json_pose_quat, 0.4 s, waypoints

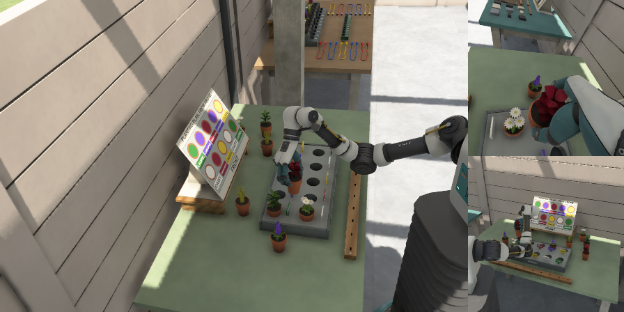R 540 -264 169, -21 25 -94, 77 64 0, 52, tips 15 12 125, 23 79 125, 6 79 126, -10 42 56, -22 41 51. Base. Camera 757 853 1161, -1 -79 -61, -99 8 -9
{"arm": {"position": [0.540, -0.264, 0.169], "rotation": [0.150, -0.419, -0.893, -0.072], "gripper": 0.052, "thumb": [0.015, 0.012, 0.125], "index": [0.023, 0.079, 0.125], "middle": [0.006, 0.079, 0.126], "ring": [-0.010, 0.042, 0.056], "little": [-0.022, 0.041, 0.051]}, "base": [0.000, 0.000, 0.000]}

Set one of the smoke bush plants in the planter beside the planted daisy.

{"arm": {"position": [0.477, -0.317, 0.117], "rotation": [0.154, -0.419, -0.892, -0.073], "gripper": 0.037, "thumb": [0.016, 0.023, 0.124], "index": [0.023, 0.074, 0.125], "middle": [0.006, 0.075, 0.125], "ring": [-0.011, 0.042, 0.057], "little": [-0.021, 0.041, 0.052]}}
